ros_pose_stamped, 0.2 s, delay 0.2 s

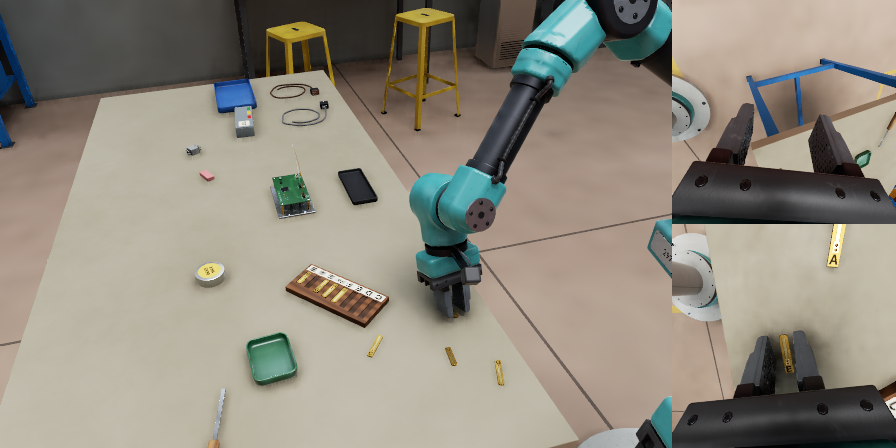R 624 4 18, -12 29 -95, 93 36 -1, 22. L 518 428 154, 32 14 -94, 95 -11 30, 59. Camera 806 685 668, 1 -82 -57, -100 2 -5
right_pose: {position: {x: 0.6243, y: 0.0042, z: 0.0178}, orientation: {x: -0.558, y: -0.815, z: -0.085, w: 0.133}}
right_gripper: {position: 0.0219}
left_pose: {position: {x: 0.5183, y: 0.4276, z: 0.1544}, orientation: {x: 0.726, y: 0.665, z: 0.165, w: 0.057}}
left_gripper: {position: 0.0595}

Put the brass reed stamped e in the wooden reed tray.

right_pose: {position: {x: 0.6243, y: 0.0043, z: 0.0188}, orientation: {x: -0.558, y: -0.815, z: -0.085, w: 0.133}}
right_gripper: {position: 0.0000}
left_pose: {position: {x: 0.5182, y: 0.4278, z: 0.1544}, orientation: {x: 0.726, y: 0.665, z: 0.165, w: 0.057}}
